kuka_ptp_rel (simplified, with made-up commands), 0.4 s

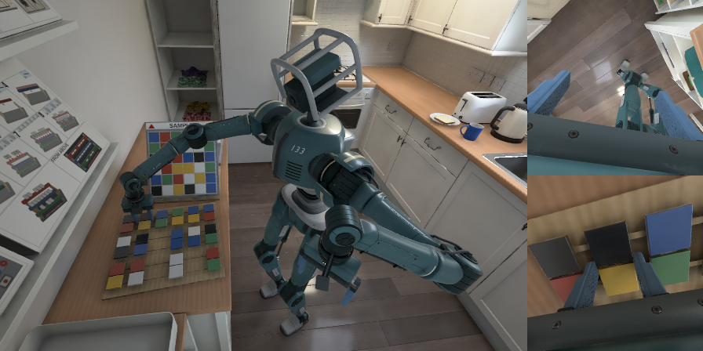R joints 81 22 -110 37 -76 71 121, 618 -277 30, -1 0 -100, -96 29 1, 46. L joints 124 97 -96 128 -75 114 -125, 271 401 295, 0 0 -100, 34 -94 0, 110. Torso joints 472. Base. Camera 575 602 876, -41 -67 -62, -87 49 4

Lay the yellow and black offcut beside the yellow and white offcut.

R: PTP_REL {A1 2.35, A2 2.30, A3 0.37, A4 3.95, A5 -0.33, A6 1.75, A7 -5.41}
R: GRIP(38.1)
